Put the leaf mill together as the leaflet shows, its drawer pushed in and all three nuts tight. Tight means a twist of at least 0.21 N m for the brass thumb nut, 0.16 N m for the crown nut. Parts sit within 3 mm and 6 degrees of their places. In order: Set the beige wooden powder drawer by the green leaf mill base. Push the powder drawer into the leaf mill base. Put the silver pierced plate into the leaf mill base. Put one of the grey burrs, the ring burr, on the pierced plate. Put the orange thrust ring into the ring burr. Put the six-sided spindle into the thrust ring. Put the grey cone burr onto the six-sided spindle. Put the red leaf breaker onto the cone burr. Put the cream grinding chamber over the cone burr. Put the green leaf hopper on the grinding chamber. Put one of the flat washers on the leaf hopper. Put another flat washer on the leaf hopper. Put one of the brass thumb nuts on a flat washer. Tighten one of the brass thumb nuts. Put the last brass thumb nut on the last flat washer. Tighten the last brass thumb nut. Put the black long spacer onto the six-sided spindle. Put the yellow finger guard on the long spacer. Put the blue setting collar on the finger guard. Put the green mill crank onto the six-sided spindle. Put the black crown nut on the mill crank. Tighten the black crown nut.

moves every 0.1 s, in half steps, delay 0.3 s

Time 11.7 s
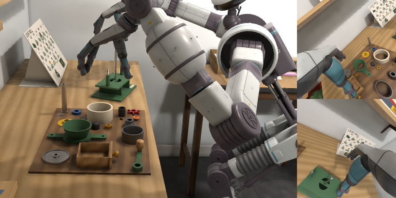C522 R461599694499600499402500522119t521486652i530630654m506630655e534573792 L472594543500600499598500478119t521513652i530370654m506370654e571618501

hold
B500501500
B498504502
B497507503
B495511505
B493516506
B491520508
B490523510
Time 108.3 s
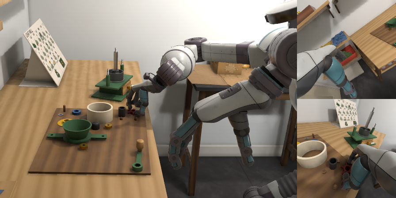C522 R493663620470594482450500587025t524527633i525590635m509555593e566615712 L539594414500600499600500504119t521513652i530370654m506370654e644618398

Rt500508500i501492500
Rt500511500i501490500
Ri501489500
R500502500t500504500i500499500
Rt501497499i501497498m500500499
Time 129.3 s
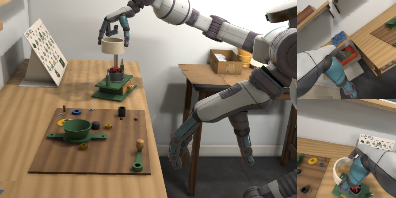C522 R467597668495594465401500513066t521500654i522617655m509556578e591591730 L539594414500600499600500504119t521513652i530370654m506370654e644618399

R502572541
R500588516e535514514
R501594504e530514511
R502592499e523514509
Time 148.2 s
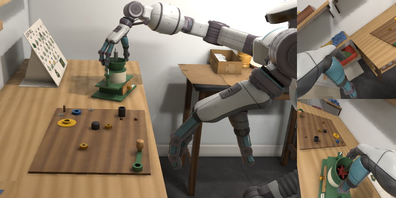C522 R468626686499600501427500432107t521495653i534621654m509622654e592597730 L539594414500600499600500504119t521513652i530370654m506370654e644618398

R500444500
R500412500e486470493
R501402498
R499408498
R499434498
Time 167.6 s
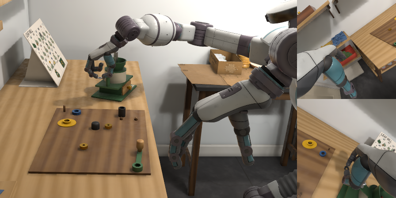C522 R455632649500600500400500506005t524538634i527574636m509554588e572595719 L539594414500600499600500504119t521513652i530370654m506370654e644618398

R525424580500502500500
R525424580t500502500
R527426580502504499500
R528434586e543480522
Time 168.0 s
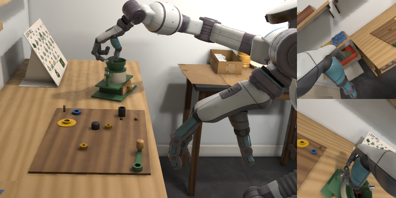C522 R460619664500600500400500507005t524539633i527574636m509554589e579591724 L539594414500600499600500504119t521513652i530370654m506370654e644618398

R530452591e547484523
R531488595499502498500
R529526594
R527562588500502500500
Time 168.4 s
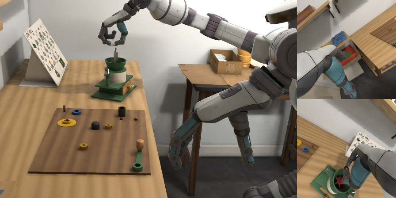C522 R465605681499600500400499509005t524539634i527574636m509554589e587588728 L539594414500600499600500504119t521513652i530370654m506370654e644618398

R524576576
R521580565500502500500
R518574553500502500500
R511560532
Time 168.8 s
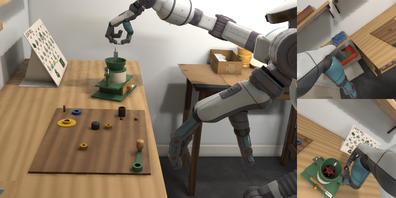C522 R471611699500600500401500510005t524539634i527574636m509554589e599590733 L539594414500600499600500504119t521513652i530370654m506370654e644618398

R505546513
R501530502
R500520500
R500508500
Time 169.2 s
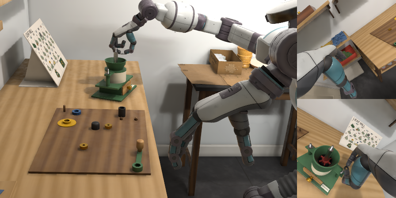C522 R474624708500600500401500511005t524539634i527574636m509554589e608593737 L539594414500600499600500504119t521513652i530370654m506370654e644618398

hold
hold
hold
R500506500
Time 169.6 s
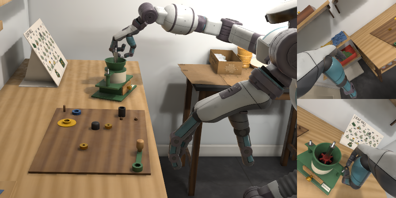C522 R474628708500600500401500511005t524539634i527574636m509554589e609594737 L539594414500600499600500504119t521513652i530370654m506370654e644618398

R498512501501500502500
R498514501
R500510500
R500508500
R500506500
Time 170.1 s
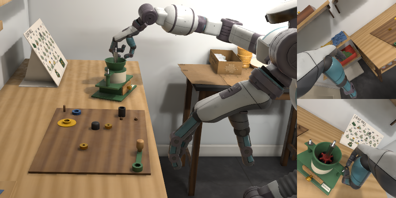C522 R474629708499600501401499511005t524539634i527574636m509554589e610594737 L539594414500600499600500504119t521513652i530370654m506370654e644618398

R500504500
hold
hold
hold
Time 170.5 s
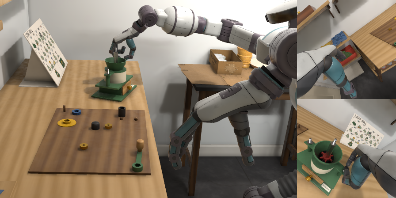C522 R474631708499600500401499511005t524539634i527574636m509554589e610594737 L539594414500600499600500504119t521513652i530370654m506370654e644618398

R500514500
R500524500
R500526500
R500518500
hold
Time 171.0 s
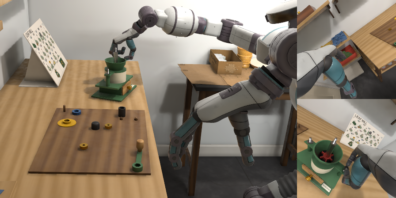C522 R474633708499600500401499511005t524539634i527574636m509554589e610594737 L539594414500600499600500504119t521513652i530370654m506370654e644618398

hold
hold
Rt500501500i500499500
Rt500500499i500499500
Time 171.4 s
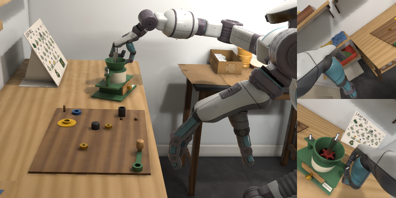C522 R474636708499600500401499511005t524539634i527574635m509554589e611595737 L539594414500600499600500504119t521513652i530370654m506370654e644618398

Rt500499500i500501500
hold
Rt500498500i500502500
Rt500496500i499506500m500500502
Rt500495500i499507500m500500503
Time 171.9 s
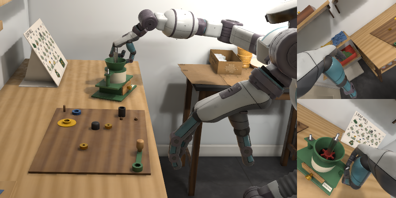C522 R474636708499600500401499511005t524538634i527574636m509554589e611595737 L539594414500600499600500504119t521513652i530370654m506370654e644618398

Rt500497500m500500503
Rm500500502
hold
Rm500500501
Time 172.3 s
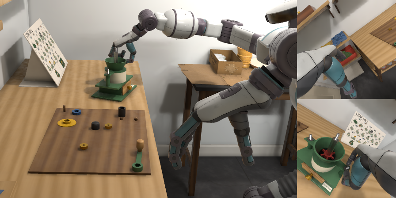C522 R474636708499600500401499511012t524535634i526579636m509554590e611595737 L539594414500600499600500504119t521513652i530370654m506370654e644618398

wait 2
R500472500e498488501
R500446500
R499430498
R501442498
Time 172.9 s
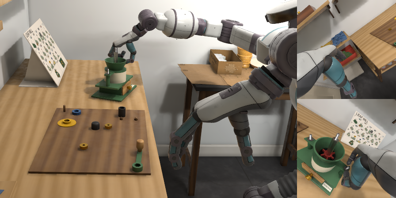C522 R474636708499600500401499511014t524534634i526582636m509554593e611595737 L539594414500600499600500504119t521513652i530370654m506370654e644618398

R500464500
R501486502
hold
hold
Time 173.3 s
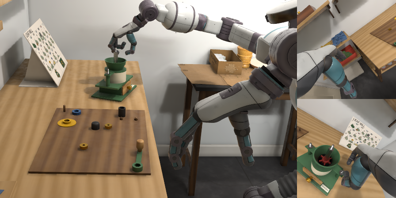C522 R474623708499600500401498511014t524534634i526582636m509554593e609593737 L539594414500600499600500504119t521513652i530370654m506370654e644618398

hold
Rt500500501i500502502m500500501
Rt501493509i500512512m499501514
Rt501478518i500529519m498512538
Rt501465518i505540515m499547556
Rt498464510i506530506m501572546
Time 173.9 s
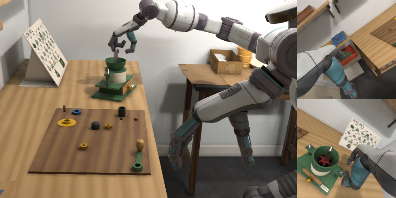C522 R474622708499600500401499511015t524533634i526583637m509554593e609592737 L539594414500600499600500504119t521513652i530370654m506370654e644618398

Rt498475501i507514499m502563522
Rt497488498i505506498m502531502
Rt498494499m501511499
hold
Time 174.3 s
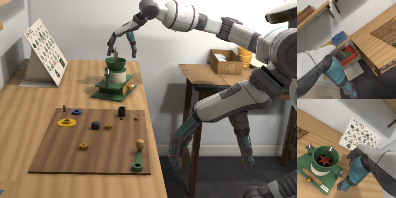C522 R474623708499600500401499511102t524495654i530625655m508609655e609592737 L539594414500600499600500504119t521513652i530370654m506370654e644618398

Rt499501501i500504499m500499501
R498484494500498500500t500509501i500500499m500493500
R500460484500494500500t500511501i500496499m500489500
R501428471500488500500t500513501i500492500m500489500
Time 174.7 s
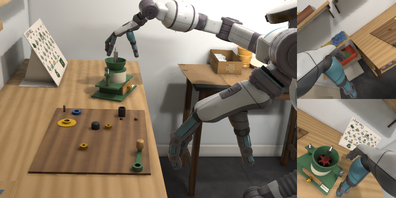C522 R474623708499600500401499511119t521487652i534624655m509630655e609592737 L539594414500600499600500504119t521513652i530370654m506370654e644618398

R502406460500484500500i500491500m500489500
R500400446500480500500i500490500m500489500
R500412430499474498500t500501498i500490500m500489500e459476486
R498446412499466498500t500505499i500490500m500489500e461480485
